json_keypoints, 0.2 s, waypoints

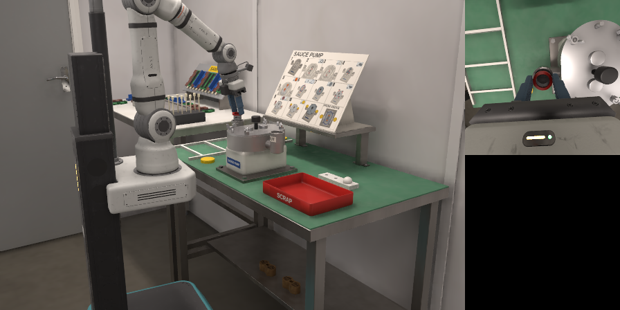R 404 87 209, 24 4 -97, 14 -99 0, 38. Base. Camera -307 -1525 529, 38 89 -27, 92 -40 -2
{"arm": {"points": [375.7, 82.7, 325.9, 400.4, 115.9, 209.6, 408.5, 58.0, 209.4]}, "base": [0.0, 0.0, 0.000]}

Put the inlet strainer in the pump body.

{"arm": {"points": [375.7, 82.7, 305.9, 401.2, 111.1, 189.6, 407.7, 62.8, 189.4]}, "base": [0.2, 0.0, 0.000]}
